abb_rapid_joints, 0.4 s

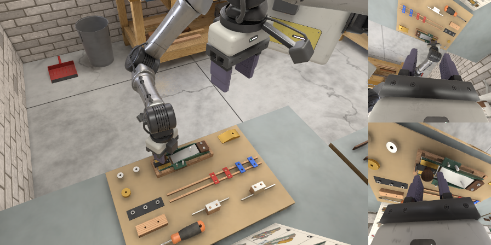R joints 29 32 -47 108 43 -103 145, 439 -181 101, 1 -1 -100, -100 8 -1, 33. L joints 118 17 -95 101 117 -88 -29, 439 -1 502, 0 0 -100, 93 -36 0, 52. Torso joints 464. Base. Camera 807 115 808, -56 -33 -76, -52 86 0
T_ROB_R: MoveAbsJ [28.5,32.3,-46.6,108.4,42.9,-102.9,145.1], vmax, fine, tool0;
T_ROB_R: g_MoveTo 33.4;
T_ROB_L: MoveAbsJ [117.8,17.4,-95.4,101.0,116.5,-88.5,-29.2], vmax, fine, tool0;
T_ROB_L: g_MoveTo 51.9;
Set_torso [463.9];
Set_base [0.0,0.0,0.0];

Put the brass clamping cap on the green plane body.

T_ROB_R: MoveAbsJ [32.7,35.8,-59.2,117.5,44.7,-100.9,116.4], vmax, fine, tool0;
T_ROB_R: g_MoveTo 52.4;
Set_base [0.0,0.1,0.0];
